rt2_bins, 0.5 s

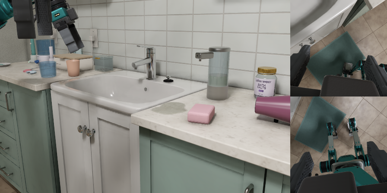R 347 1 1126, 0 0 -100, 0 -100 0, 94. L 339 389 1060, 38 0 -92, 2 -100 0, 94. Camera 536 -560 1145, 3 96 -26, 100 -3 -1

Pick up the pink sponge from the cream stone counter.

0 128 128 128 128 128 128 0 174 110 105 122 110 150 0
